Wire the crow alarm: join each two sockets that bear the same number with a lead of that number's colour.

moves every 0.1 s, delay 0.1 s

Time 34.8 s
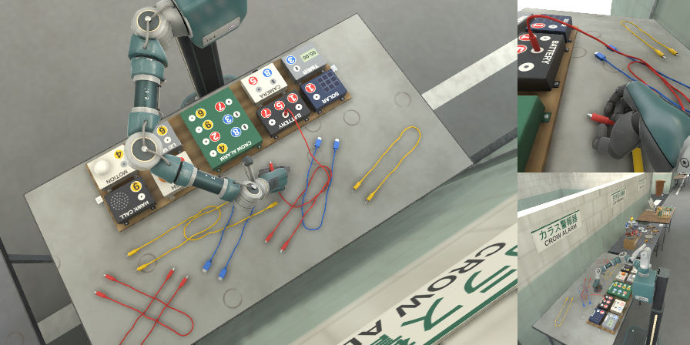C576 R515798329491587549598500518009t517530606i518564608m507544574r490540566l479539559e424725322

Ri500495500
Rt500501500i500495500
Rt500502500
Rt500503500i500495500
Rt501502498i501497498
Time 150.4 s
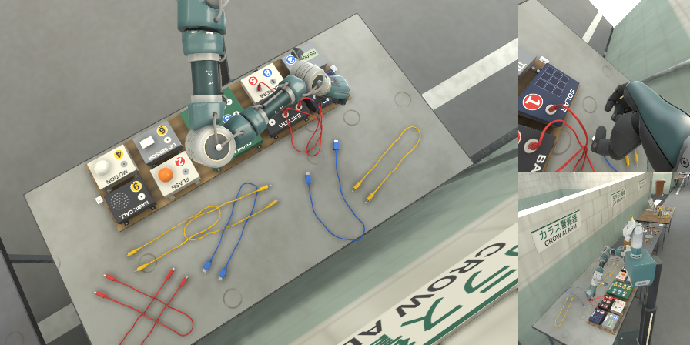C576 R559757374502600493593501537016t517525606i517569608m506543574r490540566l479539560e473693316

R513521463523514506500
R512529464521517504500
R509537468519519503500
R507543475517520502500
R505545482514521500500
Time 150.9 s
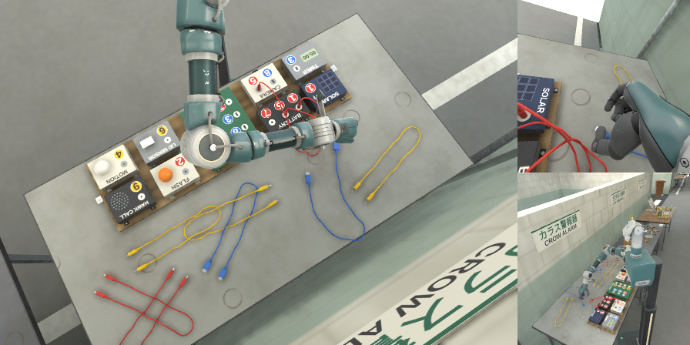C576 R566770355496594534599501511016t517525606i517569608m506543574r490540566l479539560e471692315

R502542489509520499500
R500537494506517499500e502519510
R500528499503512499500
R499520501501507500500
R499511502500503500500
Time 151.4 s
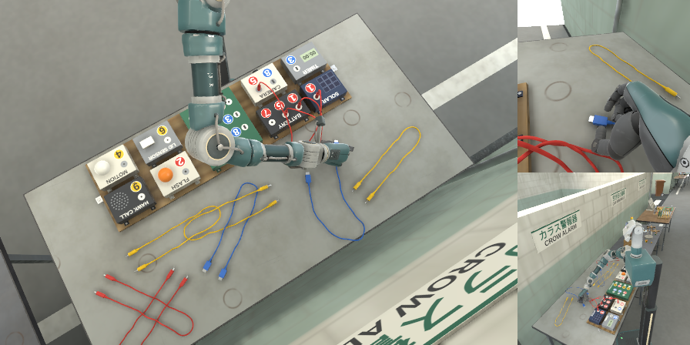C576 R568790349510587549598501479016t517525606i517569608m506543574r490540566l479539560e472702321

hold
hold
hold
hold
hold
R499498503
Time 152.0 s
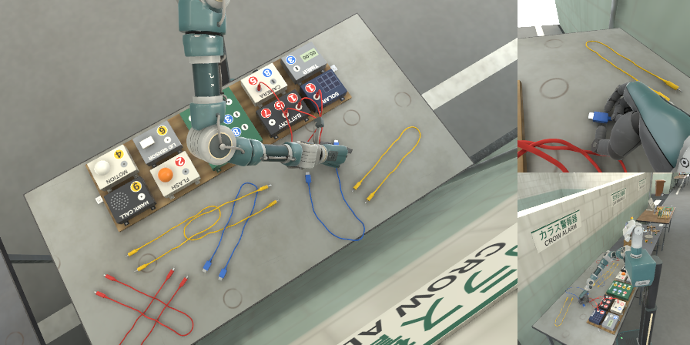C576 R568793349511587548597501476016t517525606i517569608m506543574r490540566l479539560e473704322

hold
R500498503
hold
hold
R500499502
R502499501500496500500
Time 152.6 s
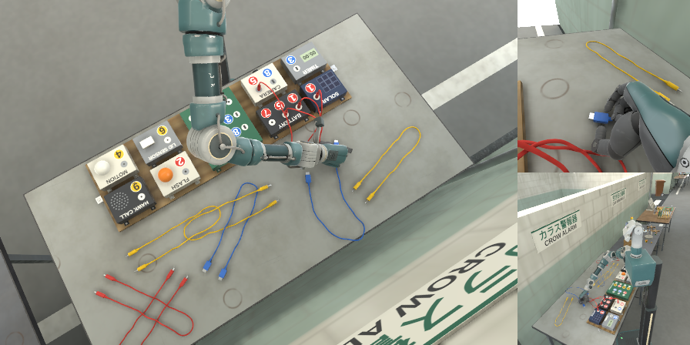C576 R568793349511587548597501476016t517525606i517569608m506543574r490540566l479539560e473704321

R504500501500492500500
R506500501500491499500
R506500501500490499500
R506500500500490499500
R504501501
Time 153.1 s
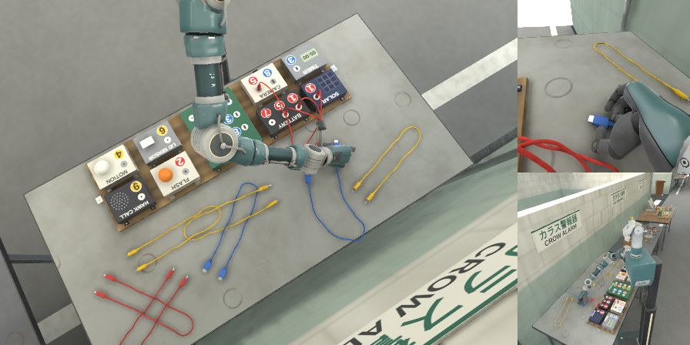C576 R571793349505587550599501489016t517525606i517569608m506543574r490540566l479539560e474708324

R501503501500498500500
R499504502
R499504502
R499504501
R500504501
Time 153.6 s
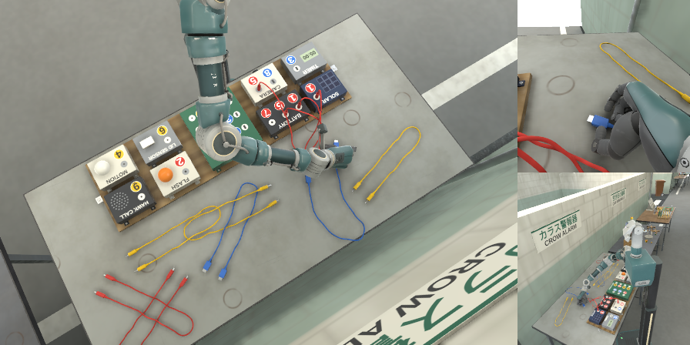C576 R572795349503586550600500494016t517525606i517569608m506543574r490540566l479539560e476711327

R500504501
R500504501
R499504501
R499504502
R500504502
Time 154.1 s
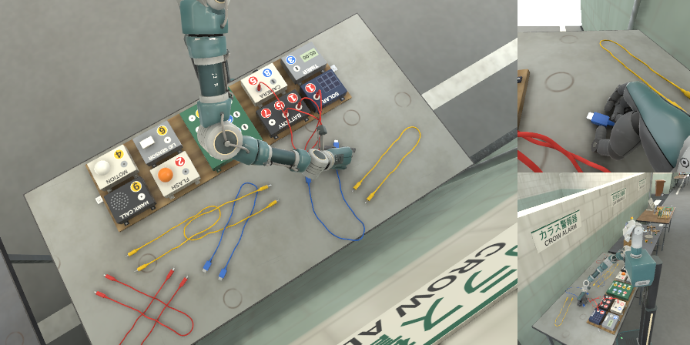C576 R572798349503586550600500494016t517525606i517569608m506543574r490540566l479539560e477713328

R500499501
Ri499500500
hold
hold
hold
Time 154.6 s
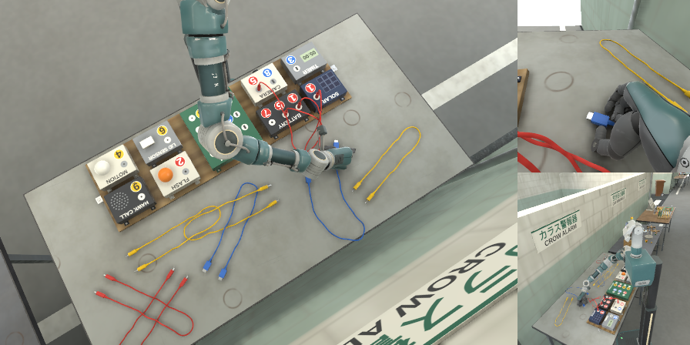C576 R572798349503586550600500494016t517525606i517568607m506543574r490540566l479539560e477713328

hold
R499500502
R498501502t500503500i500498500
Rt500505500i500495500
hold
Ri500495500
Ri501495500
Rt500502500
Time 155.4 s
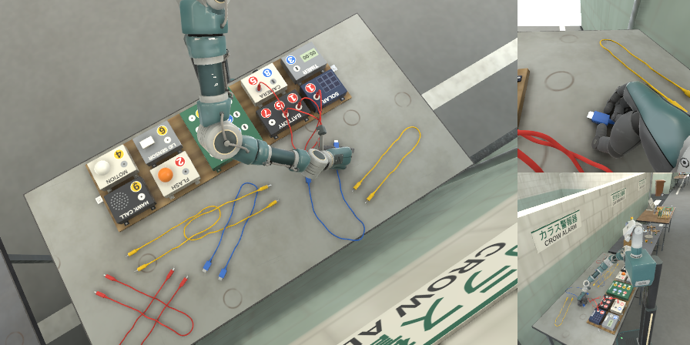C576 R571798349503586550600500494009t518530606i518564607m506543574r490540566l479539560e477713328

Rt500502500i501495500
Rt500500501i499500500
Rt500505498i500495497m500500499r500500499l500500499
Rt501511495i502489494m500500497r500500497l500500497
Rt501516492i503485491
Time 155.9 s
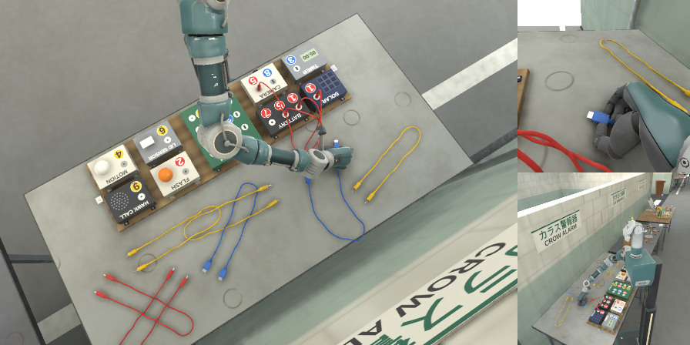C576 R571798349503586550600500494006t518531606i518561607m506543574r490540566l479539559e477713328

Rm500500497r500500497
Rt501516492i502484491m500500497r500500497l501501498
R500498501m500500497l501501498
R500494501i500483491m500500497r500500497l501501498
R500486502t502514493i501485492m500500497r500500497l500500498
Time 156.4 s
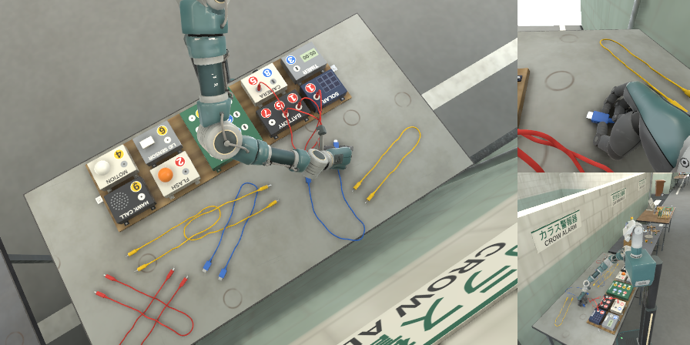C576 R571798349503586550600500494005t517532606i520561608m506543569r490540561l479540555e477713328

R500478502499500500500t502509495i501489494m500500497l500500498
R501466502496498500500t501507496i502491495m500500497r500501497l500500498
R501456503492496500500m500500497l500501498
R503450505487495501500t500508496m500501498e502458476
R503451507482494501500t501510495i502488494m500501498r500501499l500501499e504460480
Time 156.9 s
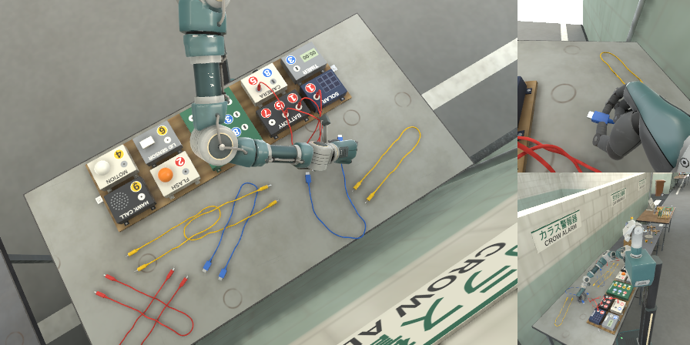C576 R572782349501590543600500498005t518532606i518561608m506544564r490541557l478541552e474703321

R504456509479495500500t501512493i503487492m500501499
R505461510477496500500t501514493i503485491r500501499
R508466512475497500500t501515492i502484490r499501499
R511469513473498499500t502516491i501483489
R509478511479499498500r499501499
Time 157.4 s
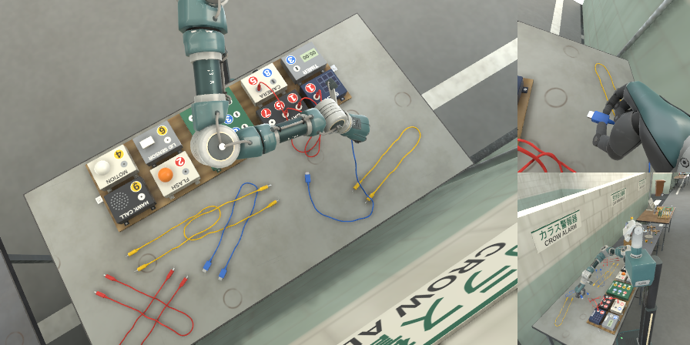C576 R574761352499600502600501506006t518532607i518560608m506545563r490542556l478542551e477691315

R505490506
R500498502498500500500t500514492i503486491l500500499
Rt500516491i504484490r500501500
R499500501
hold
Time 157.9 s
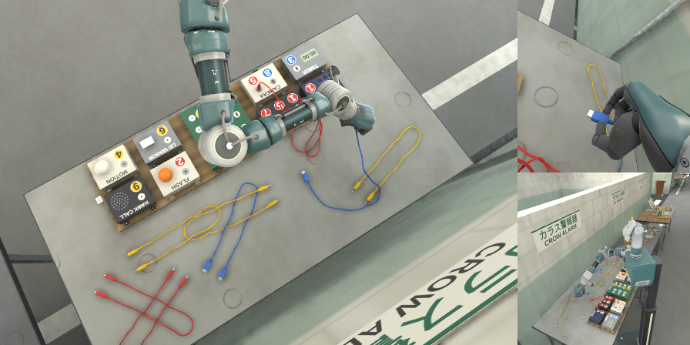C576 R576757353501599489600500506006t519532607i518560608m506545563r490543556l478542551e481692316

hold
B499502498
B498507492
B495515483
B492523473
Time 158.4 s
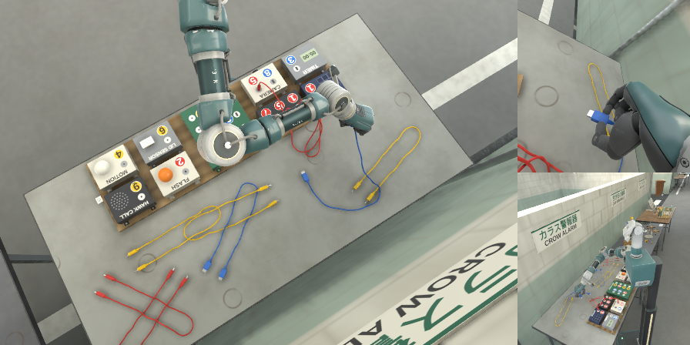C576 R575757353500599489600500505006t519532607i518560608m506545563r490543556l478542550e480692317

B490530465
B488536458
B487542451
Rt499514492i503485491 B485548444
Rt498510495i502490494m500501499 B484554438
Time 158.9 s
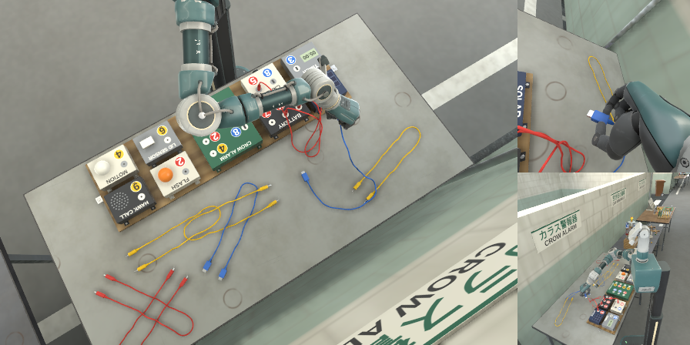C576 R564757359499599489599500490006t519532607i518560608m506545563r490543556l478542550e466692335

Rt498507496i502492496 B483558433
B483562428
Ri501491495 B482565425
Rm500500501 B481568422
B481569420
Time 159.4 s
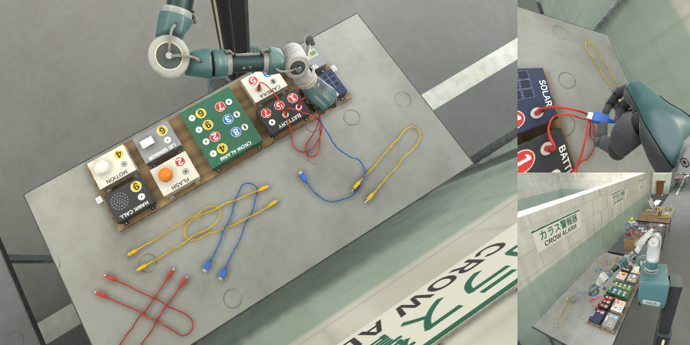C576 R548757371496599490593500464006t517532606i519561608m506546562r490543556l478542550e447692373

B481570419
B481570419
B481569420
B481567422
B482564425
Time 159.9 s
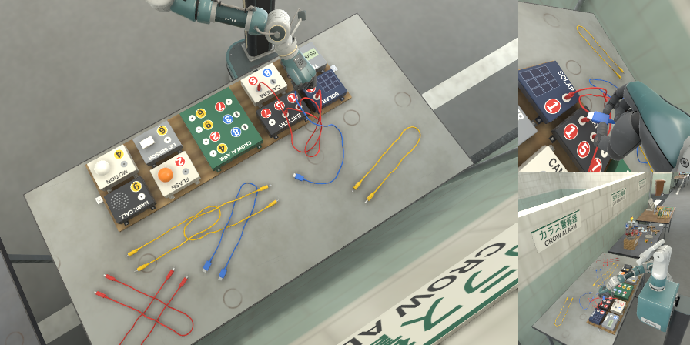C576 R534757390493599491578500438006t517532606i518561608m506546563r490543556l478542550e438692421

B482561429
B483557433
B484553439
B486547445
B487541452
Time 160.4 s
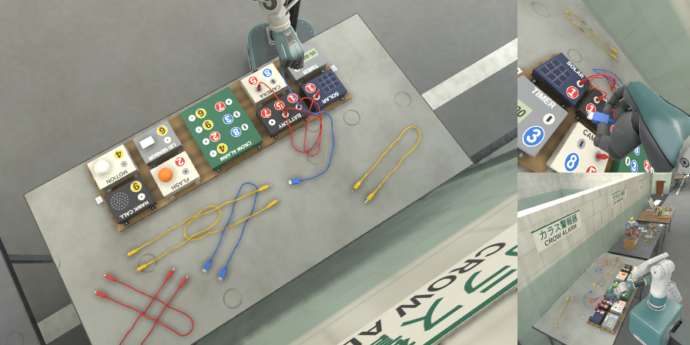C576 R527757409491599493560500420006t517532606i518561608m506546563r490543556l478542550e442692464

B489535459
B491529466
B493521475
B495514483
B497506492
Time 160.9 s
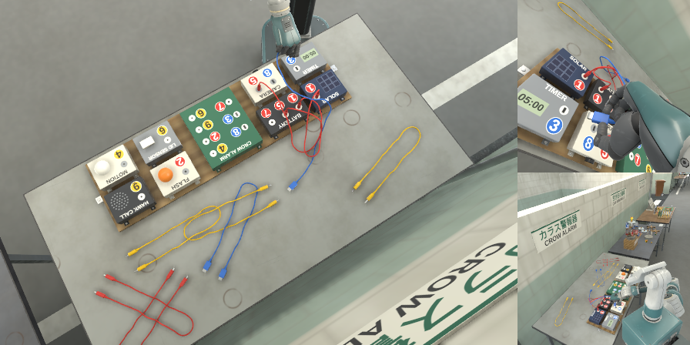C576 R525757418490599494550500413006t517532606i518561608m506546563r490543556l478542550e449692487

hold
hold
hold
hold
R502499502
